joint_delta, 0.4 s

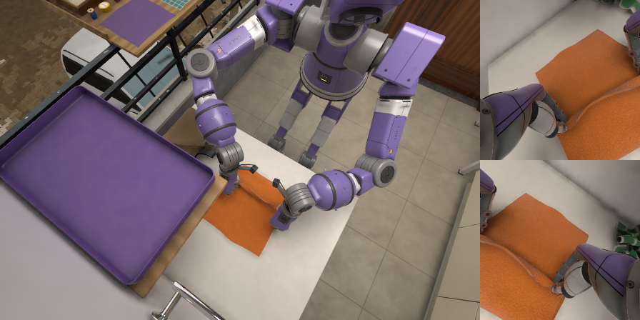R joints 107 30 -103 86 74 -65 64, 525 -83 828, -43 4 -90, 90 -1 -43, 1, tips 16 35 126, 21 51 126, 4 51 126, -13 47 122. L joints 70 24 -44 86 40 -95 38, 527 117 828, -44 -3 -90, -90 1 44, 0, tips 16 -38 125, 21 -52 126, 4 -50 125, -12 -47 122. Torso joints 428. Base. Camera 761 106 1739, -33 -23 -92, -55 83 -1

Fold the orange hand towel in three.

R501505498507490503505499t501523491i499490496m501494497r500501500 L498499498507493503505500t501481493i499512495m500504498r500500500 B500500500
